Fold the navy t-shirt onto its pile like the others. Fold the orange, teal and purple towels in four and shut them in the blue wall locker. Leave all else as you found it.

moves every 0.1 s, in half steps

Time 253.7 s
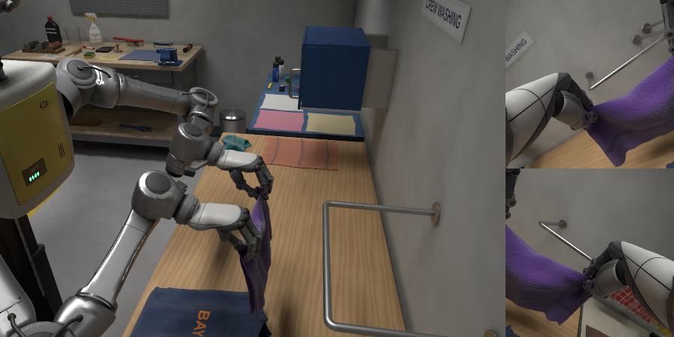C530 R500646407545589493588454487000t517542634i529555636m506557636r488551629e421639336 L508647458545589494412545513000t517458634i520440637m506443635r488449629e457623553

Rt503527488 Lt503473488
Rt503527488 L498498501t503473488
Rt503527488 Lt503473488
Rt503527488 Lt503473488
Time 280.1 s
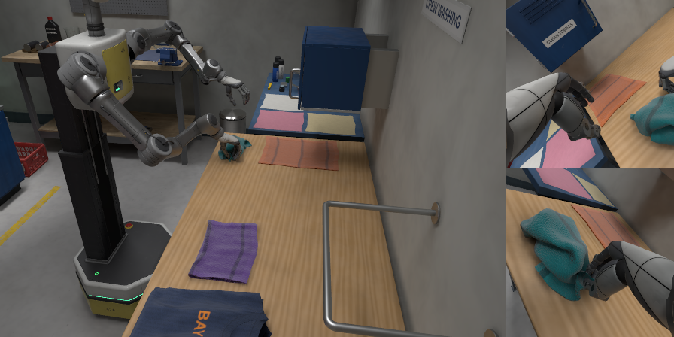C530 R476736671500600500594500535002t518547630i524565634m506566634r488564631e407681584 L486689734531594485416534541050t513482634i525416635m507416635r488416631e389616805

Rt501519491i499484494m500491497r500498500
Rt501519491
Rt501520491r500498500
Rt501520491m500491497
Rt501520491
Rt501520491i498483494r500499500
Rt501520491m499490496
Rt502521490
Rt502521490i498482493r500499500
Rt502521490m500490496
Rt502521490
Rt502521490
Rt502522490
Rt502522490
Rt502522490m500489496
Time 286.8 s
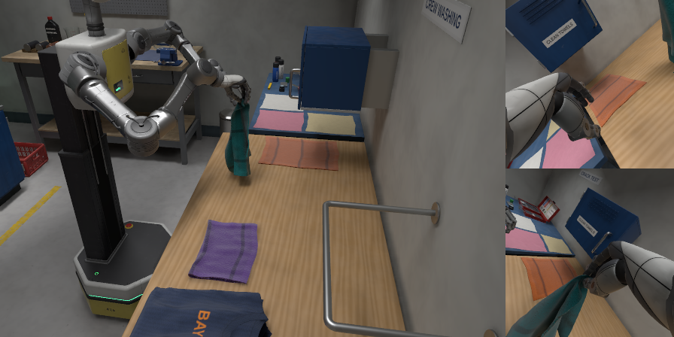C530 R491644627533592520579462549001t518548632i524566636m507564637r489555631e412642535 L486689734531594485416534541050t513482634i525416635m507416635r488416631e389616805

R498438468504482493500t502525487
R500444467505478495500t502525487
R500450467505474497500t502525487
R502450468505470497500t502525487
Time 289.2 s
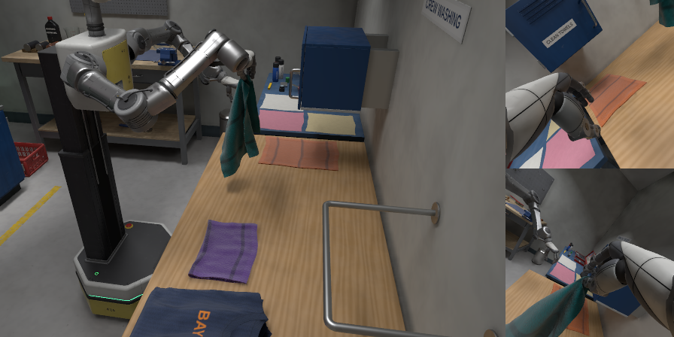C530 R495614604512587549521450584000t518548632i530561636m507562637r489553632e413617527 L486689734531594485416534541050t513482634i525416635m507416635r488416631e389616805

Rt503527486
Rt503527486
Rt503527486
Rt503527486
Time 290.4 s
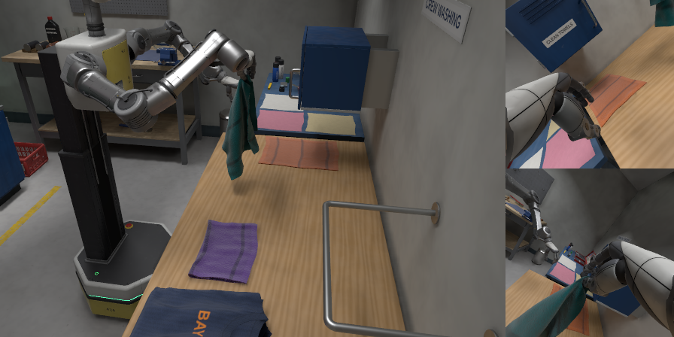C530 R495614604512587548521450584000t518548632i530561636m507562637r489553632e413617527 L486689734531594485416534541050t513482634i525416635m507416635r488416631e389616805

Rt503527486
Rt503527486
Rt503527486
Rt503527486
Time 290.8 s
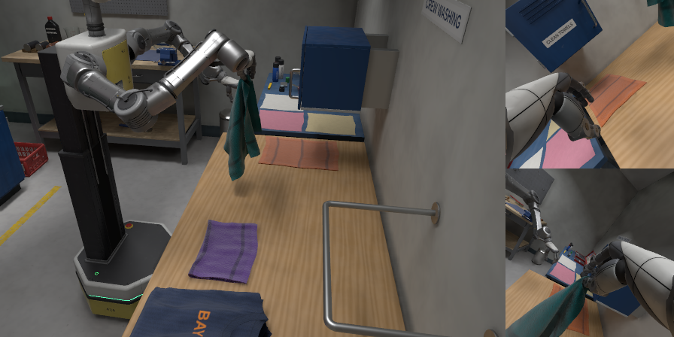C530 R495614604512587548521450584000t518548632i530561636m507562637r489553632e413617527 L486689734531594485416534541050t513482634i525416635m507416635r488416631e389616805

Rt503527486
Rt503527486
Rt503527486
Rt503527486
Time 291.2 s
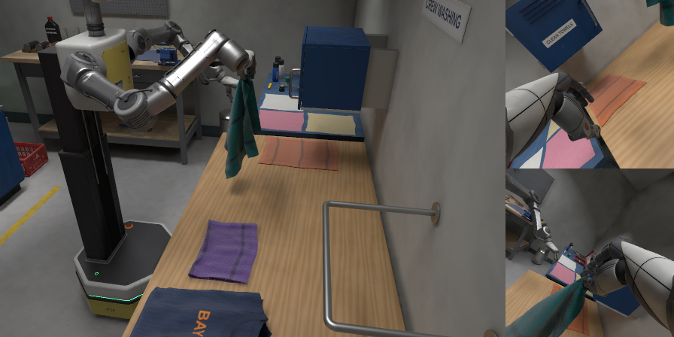C530 R495614604512587548521450584000t518548632i530561636m507562637r489553632e413617527 L486689734531594485416534541050t513482634i525416635m507416635r488416631e389616805

Rt503527486
Rt503527486
Rt503527486
Rt503527486
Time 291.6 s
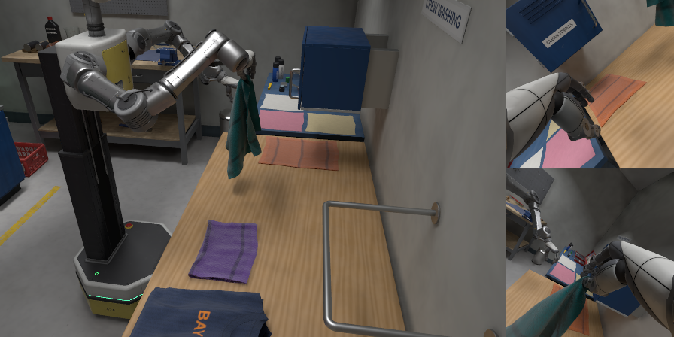C530 R495614604512587548521450584000t518548632i530561636m507562637r489553631e413617527 L486689734531594485416534541050t513482634i525416635m507416635r488416631e389616805

Rt503527486
Rt503527486
Rt503527486
Rt503527486
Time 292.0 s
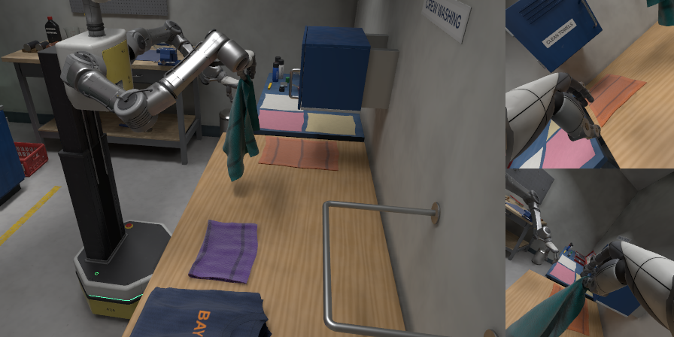C530 R495614604512587548521450584000t518548632i530561636m507562637r489553632e413617527 L486689734531594485416534541050t513482634i525416635m507416635r488416631e389616805

Rt503527486
Rt503527486
Rt503527486
Rt503527486
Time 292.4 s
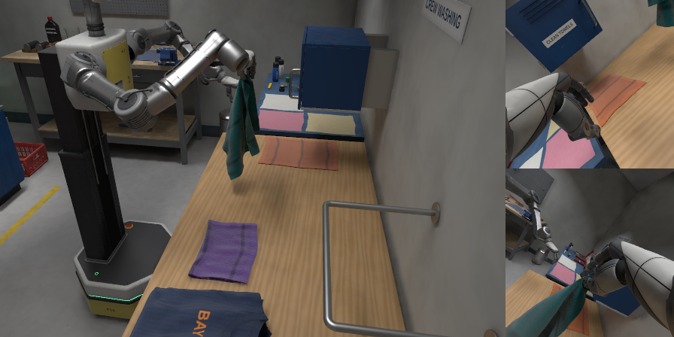C530 R495614604512587548521450584000t518548632i530561636m507562637r489553632e413617527 L486689734531594485416534541050t513482634i525416635m507416635r488416631e389616805

Rt503527486
Rt503527486
Rt503527486
Rt503527486
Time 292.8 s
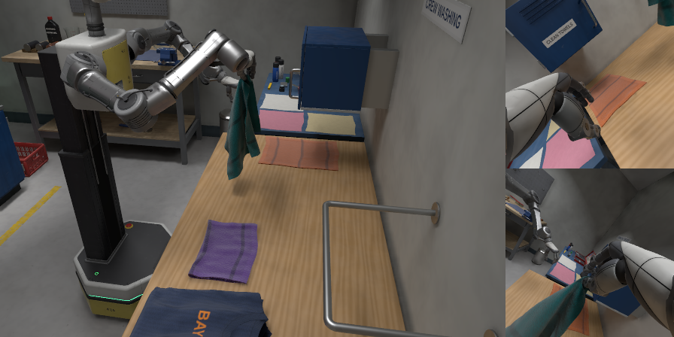C530 R495614604512587548521450584000t518548632i530561636m507562637r489553631e413617527 L486689734531594485416534541050t513482634i525416635m507416635r488416631e389616805

Rt503527486
Rt503527486
Rt503527486
Rt503527486
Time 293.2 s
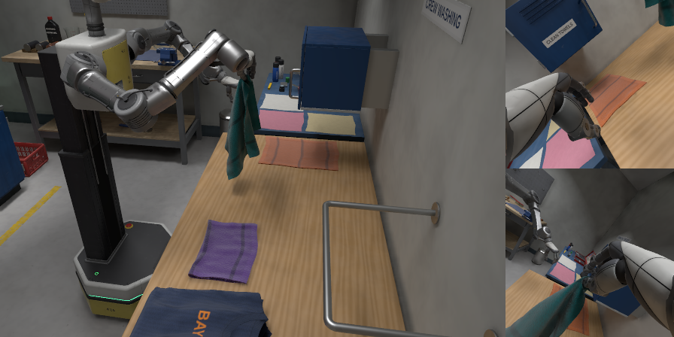C530 R495614604512587548521450584000t518548632i530561636m507562637r489553632e413617527 L486689734531594485416534541050t513482634i525416635m507416635r488416631e389616805

Rt503527486
Rt503527486
Rt503527486
Rt503527486
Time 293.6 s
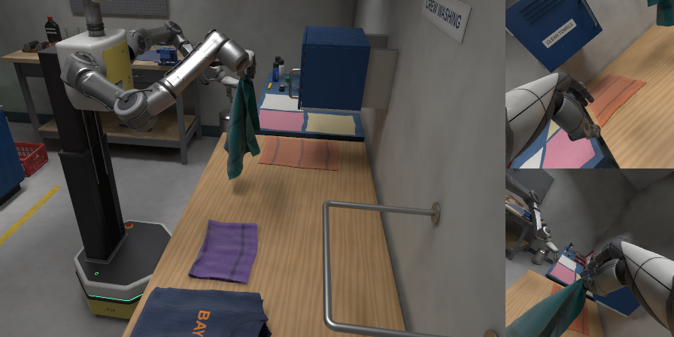C530 R495614604512587548521450584000t518548632i530561636m507562637r489553632e413617527 L486689734531594485416534541050t513482634i525416635m507416635r488416631e389616805

Rt503527486
Rt503527486
Rt503527486
Rt503527486
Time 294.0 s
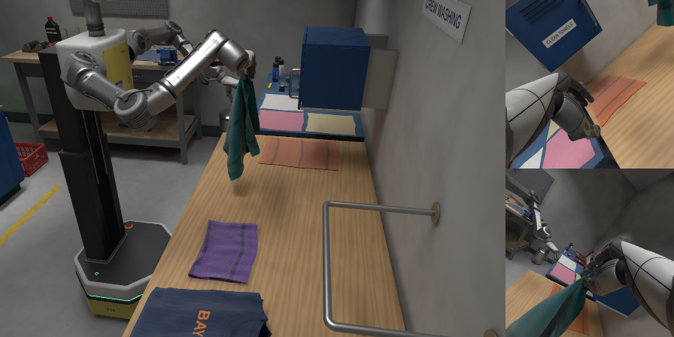C530 R495614604512587548521450584000t518548632i530561636m507562637r489553631e413617527 L486689734531594485416534541050t513482634i525416635m507416635r488416631e389616805

Rt503527486
Rt503527486
Rt503527486
Rt503527486
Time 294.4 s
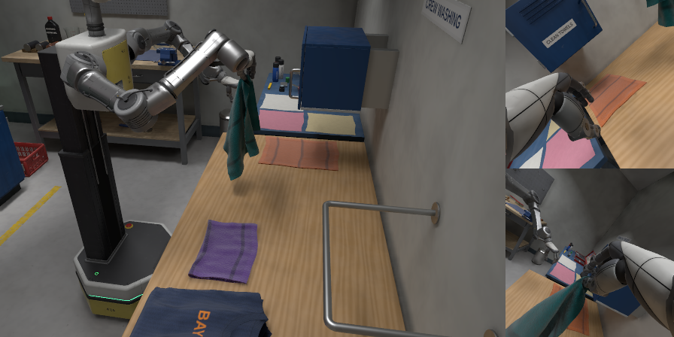C530 R495614604512587548521450584000t518548632i530561636m507562637r489553632e413617527 L486689734531594485416534541050t513482634i525416635m507416635r488416631e389616805

Rt503527486
Rt503527486
Rt503527486
Rt503527486
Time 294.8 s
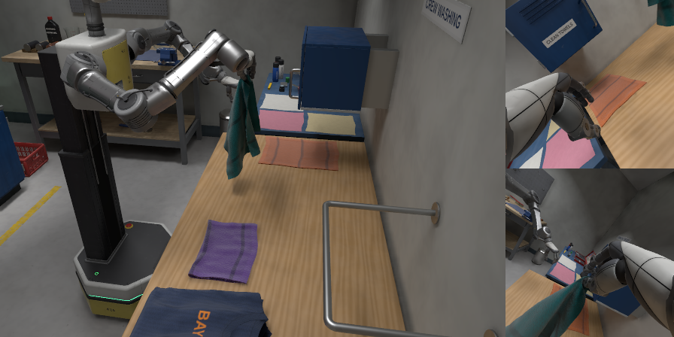C530 R495614604512587548521450584000t518548632i530561636m507562637r489553631e413617527 L486689734531594485416534541050t513482634i525416635m507416635r488416631e389616805

Rt503527486
Rt503527486
Rt503527486
Rt503527486
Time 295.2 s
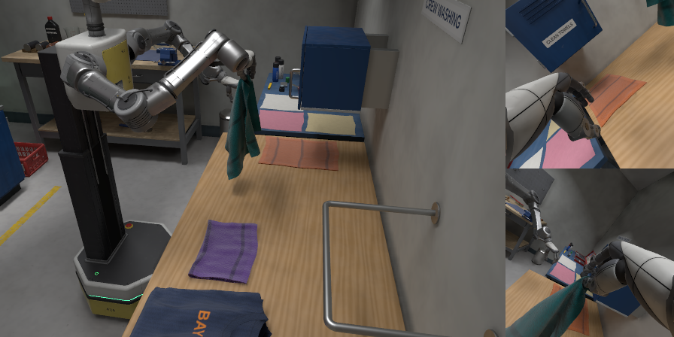C530 R495614604512587548521450584000t518548632i530561636m507562637r489553632e413617527 L486689734531594485416534541050t513482634i525416635m507416635r488416631e389616805

Rt503527486
Rt503527486
Rt503527486
Rt503527486
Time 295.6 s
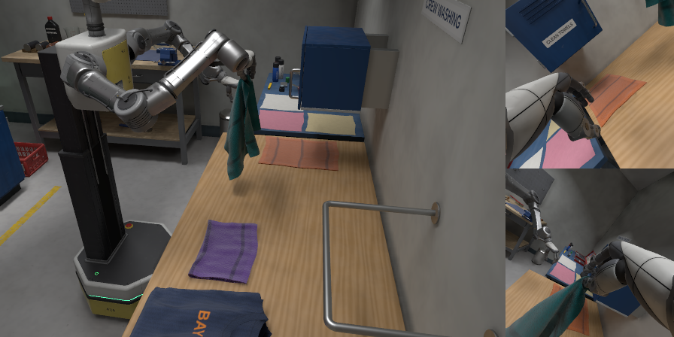C530 R495614604512587548521450584000t518548632i530561636m507562637r489553631e413617527 L486689734531594485416534541050t513482634i525416635m507416635r488416631e389616805

Rt503527486
Rt503527486
Rt503527486
Rt503527486
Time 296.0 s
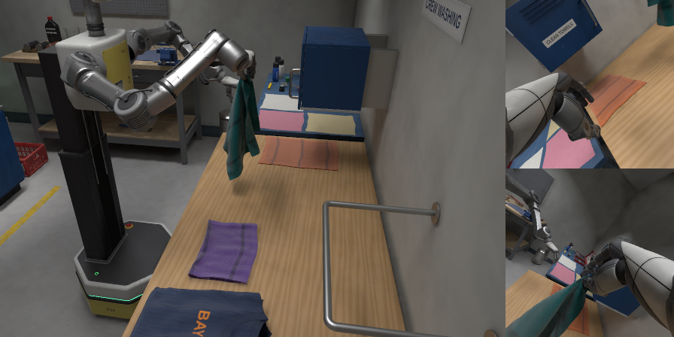C530 R495614604512587548521450584000t518548632i530561636m507562637r489553632e413617527 L486689734531594485416534541050t513482634i525416635m507416635r488416631e389616805

Rt503527486
Rt503527486
Rt503527486
Rt503527486
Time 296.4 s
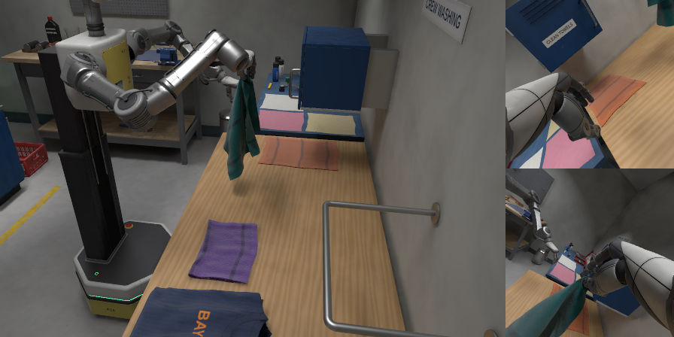C530 R495614604512587548521450584000t518548632i530561636m507562637r489553632e413617527 L486689734531594485416534541050t513482634i525416635m507416635r488416631e389616805

Rt503527486
Rt503527486
Rt503527486
Rt503527486
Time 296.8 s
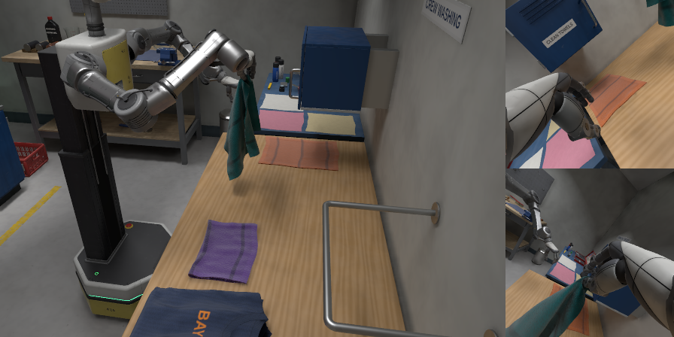C530 R495614604512587548521450584000t518548632i530561636m507562637r489553632e413617527 L486689734531594485416534541050t513482634i525416635m507416635r488416631e389616805

Rt503527486
Rt503527486
Rt503527486
Rt503527486
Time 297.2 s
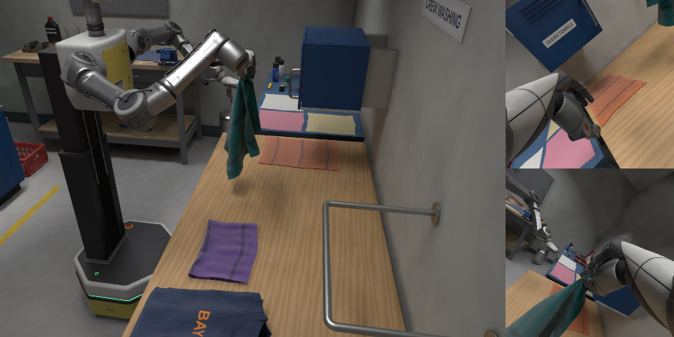C530 R495614604512587548521450584000t518548632i530561636m507562637r489553632e413617527 L486689734531594485416534541050t513482634i525416635m507416635r488416631e389616805

Rt503527486
Rt503527486
Rt503527486
Rt503527486
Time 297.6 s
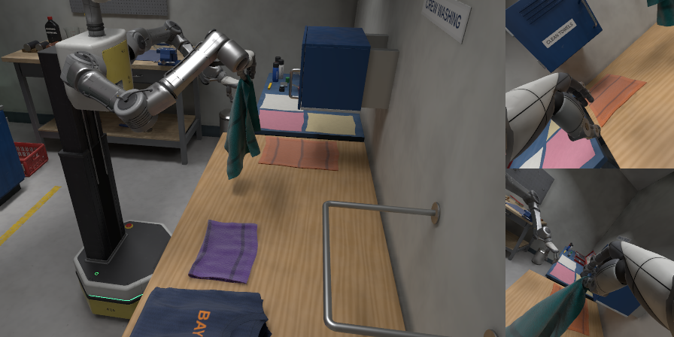C530 R495614604512587548521450584000t518548632i530561636m507562637r489553631e413617527 L486689734531594485416534541050t513482634i525416635m507416635r488416631e389616805

Rt503527486
Rt503527486 L497496497t500502500i500498500m500498500r500498500
R493500496500498500500t503527486 L500490490500502502500t499505500i500495500m500495500r500495500
R489500493500494500500t503527486 L505482479497504505500
R486502490500490500500t503527486 L510470459495506513500
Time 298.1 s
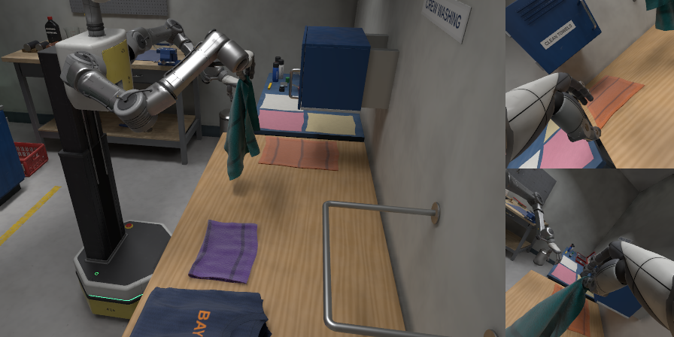C530 R494614604511587549519450585000t518548632i530561636m507562637r489553631e412617527 L487687730527595482415532542059t513486634i525412635m507411635r488411631e391614804

R482504489500486500500t503527486 L517460442492506516500
R479506486500482500500t503527486 L519452431491508520500
R477504486500480500500t503527486m499486494 L519450422490510522500
R474502487500480500500t503527486 L520448419490512524500
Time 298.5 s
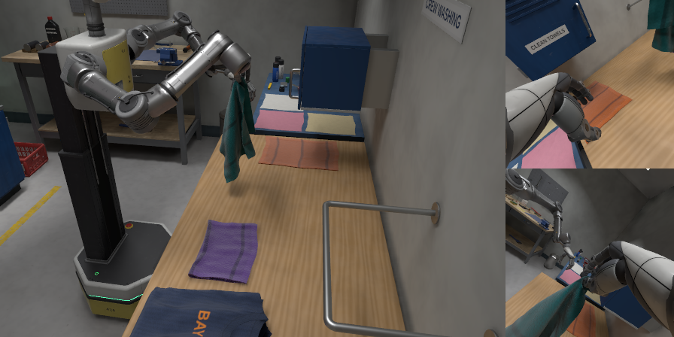C530 R490615601505587550507450586000t518548632i530561636m506562637r489553631e413618528 L491678715511596474414522546060t512487634i525411635m507411635r488411631e404603799

R476504488500480500500t503527486 L519452416488512524500
R478504490500480500500t503527486 L517454416488510524500
R480504491500480502500t503527486 L515460417490510524500e579424433
R482502491500482502500t503527486 L511466422490510522500e578416421
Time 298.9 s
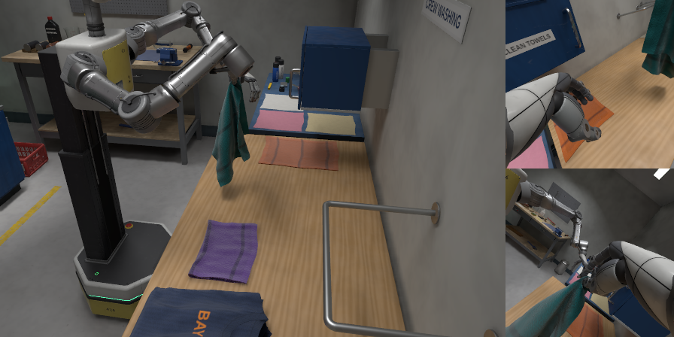C530 R485617599497587550495450586000t518548633i530561636m506561637r489553631e415619530 L494670697490593466415510552060t512487634i525411635m507411635r488411631e420589787

R484502492500484500500t503527486 L510468426491510520500e573404407
R485502494500484500500t503527486 L510474435492506516500e561440421
R487500495500486500500t503527486 L507478438494506515500e545494453
R488500497500486500500t503527486 L501486440494508517500e538532472
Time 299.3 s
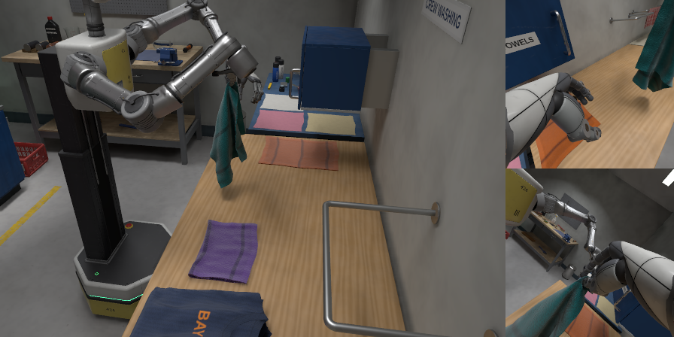C530 R483617598492586550486450585000t518548633i530561636m506561637r489553631e416619531 L496665683477589461418503557060t512487634i525411635m507411635r488411631e431578773

R488500499500488500500t503527486 L497486431491508520500e544538466
R488500499498488500500t503527486 L500486419490506522500e548536456
R487500495498490500500t503527486 L500488411492504523500e550532447
R485502492500492502500t503527486 L498490409494502523500e550534442
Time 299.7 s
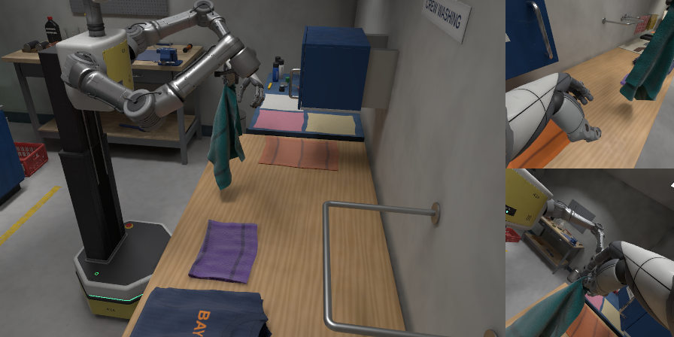C530 R481618597488587548479450584000t518548633i530561636m506561637r489553631e417619533 L495663666460581457421493560060t512487634i525411635m507411635r488411631e440584765

R485502494500492502500t503527486 L498490409494502523500e549534438
R486500497500492500500t503527486 L498492411492502523500e548536434
R488500497500492500500t503527486 L498492411493504521500
R490500498500494500500t503527486 L496494410493504521500
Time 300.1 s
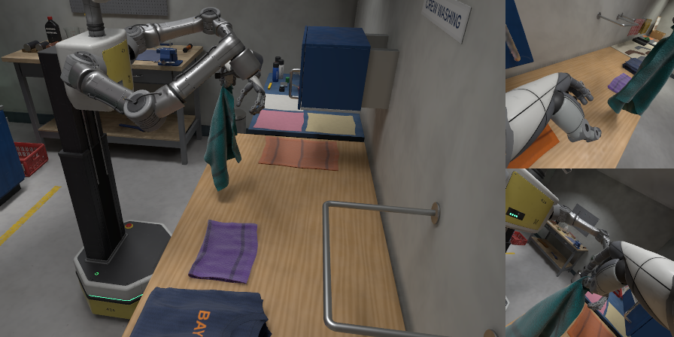C530 R478619596485587548474450583000t518548633i530561636m506561637r489553631e418619533 L495661646446571455424483563060t512487634i525411635m507411635r488411631e449591752

R490498500500494500500t503527486 L494494408492502523500
R490498500500492500500t503527486 L494498408494502523500e535542418
R492498500500492500500t503527486 L495498414495502521500e528538420
R494498500500494500500t503527486 L494498426494502517500e522534429
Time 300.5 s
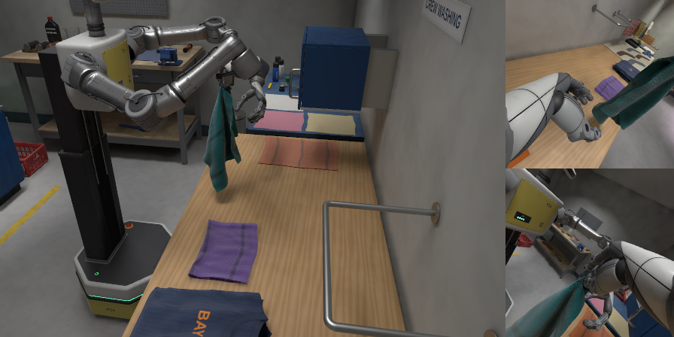C530 R477619596483587547470450581000t518548633i530561636m506561636r489553631e418619534 L494660626434559454430473566060t512487634i525411635m507411635r488411631e456598736

R496498501500496500500t503527486 L492498449495500511500
R495498503t503527486 L493498469496500507500
Rt503527486 L495498488
Rt503527486 L496498499
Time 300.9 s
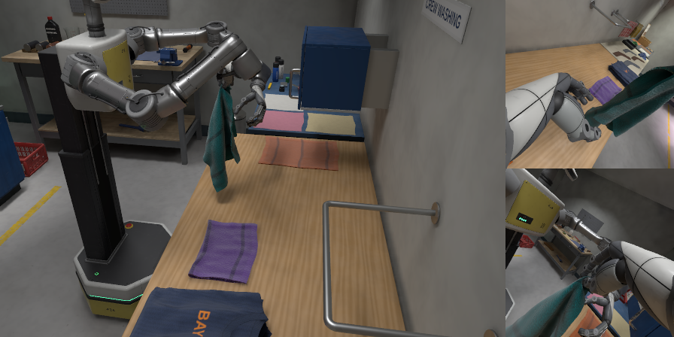C530 R477619596482587547469450581000t518548633i530561636m506561636r489553631e419619534 L493660620431555453431471567060t512487634i525411635m507411635r488411631e458602729

Rt503527486
Rt503527486
Rt503527486
Rt503527486
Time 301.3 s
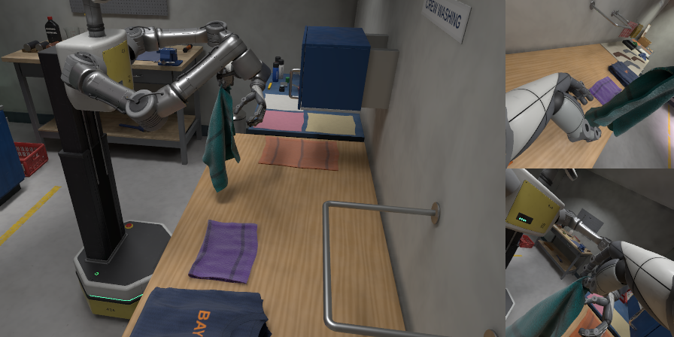C530 R477619596482587547469450581000t518548633i530561636m506561636r489553631e419619534 L493660620431555453431471567060t512487634i525411635m507411635r488411631e458601729

Rt503527486 L499498504
R495498505t503527486 L499498506
Rt503527486
Rt503527486
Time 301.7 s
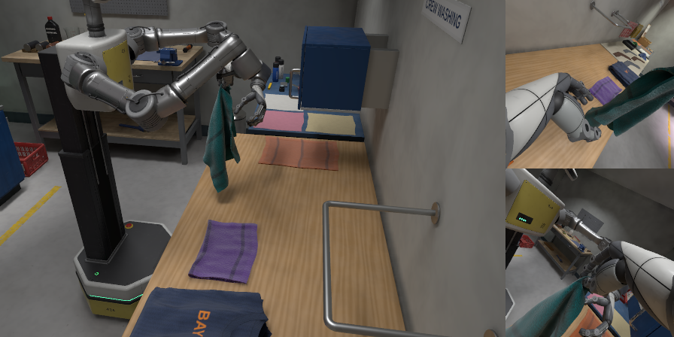C530 R477619596482587547469450581000t518548633i530561636m506561636r489553631e419619534 L493660621431555453431471567060t512487634i525411635m507411635r488411631e458602730

Rt503527486
Rt503527486
Rt503527486
Rt503527486
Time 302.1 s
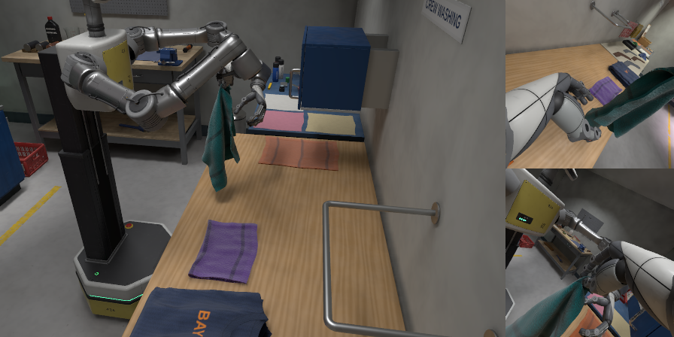C530 R477619596482587547469450581000t518548633i530561636m506561636r489553631e419619534 L493660621431555453431471567060t512487634i525411635m507411635r488411631e458602730

Rt503527486
Rt503527486
Rt503527486
Rt503527486
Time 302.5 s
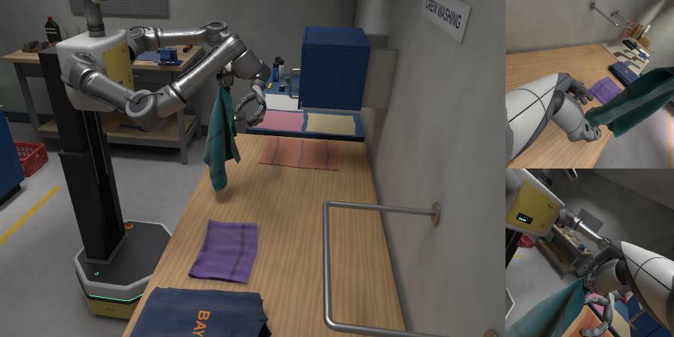C530 R477619596482587547469450581000t518548633i530561636m506561636r489553631e419619534 L493660621431555453431471567060t512487634i525411635m507411635r488411631e458602730

Rt503527486
Rt503527486
Rt503527486
Rt503527486
Rt503527486
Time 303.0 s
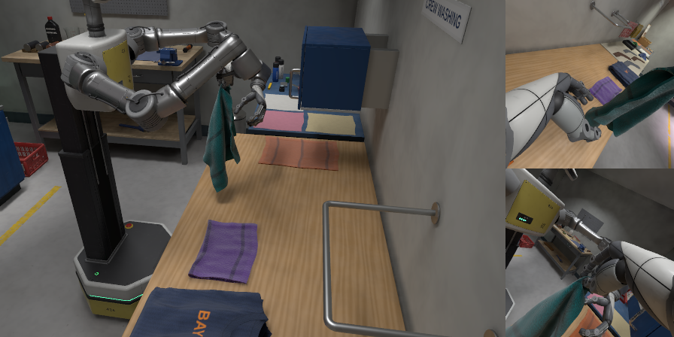C530 R477619596482587547469450581000t518548633i530561636m506561636r489553631e419619534 L493660621431555453431471567060t512487634i525411635m507411635r488411631e458602730

Rt503527486
Rt503527486
Rt503527486
Rt503527486
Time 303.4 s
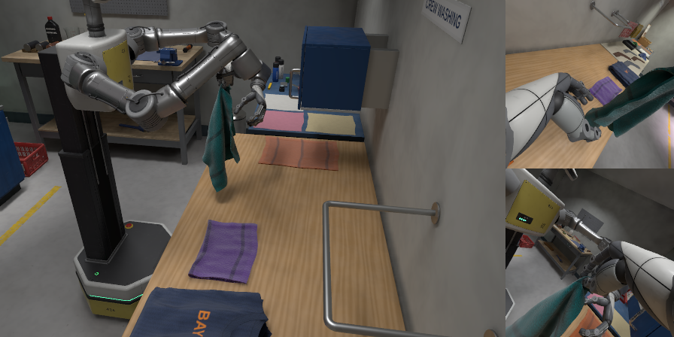C530 R477619596482587547469450581000t518548633i530561636m506561636r489553631e419619534 L493660621431555453431471567060t512487634i525411635m507411635r488411631e458602730

Rt503527486
Rt503527486
Rt503527486
Rt503527486
Rt503527486
Rt503527486
Rt503527486 Lt500498500i500501500r500501500
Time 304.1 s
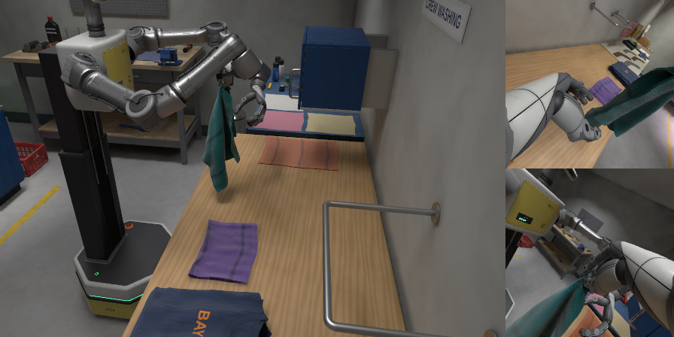C530 R477619596482587547469450581000t518548633i530561636m506561636r489553631e419619534 L493660621431555453431471567060t512487634i525411635m507411635r488411631e458602730

Rt503527486 L495500497t501495500i500504500m500504500r500504500
Rt503527486 L488504491t501494500i500505500r500505500
Rt503527486 L480508483i500505500m500505500r500505500
Rt503527486 L471514474t501496500i500505500m500504500r500505500
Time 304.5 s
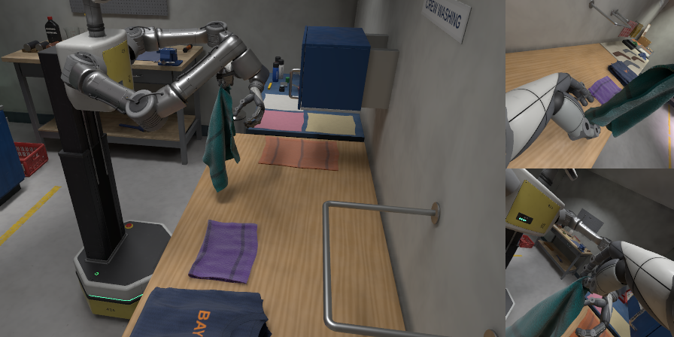C530 R477619596482587547469450581000t518548633i530561636m506561636r489553631e419619534 L491662618431555453431471567049t513481634i525417635m507416635r488416631e458602729

Rt503527486 L466520471m500504500
Rt503527486 L466522473t500497500m500501500
Rt503527486 L465522477t500501500i500500501
Rt503527486 L464524481t500499500i500501500
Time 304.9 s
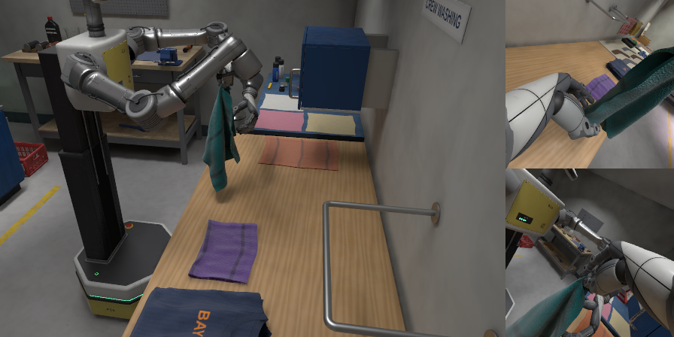C530 R477619596482587547469450581000t518548633i530561636m506561636r489553631e419619534 L484667612431555453431471567045t514479634i525419636m507418635r488419631e459602726

Rt503527486 L469520484t500493499i500505499m500503500
Rt503527486 L478514490t500499500i500501499m500502500e502500484
Rt503527486 L486506497t500501500i500499500e500500490
Rt503527486
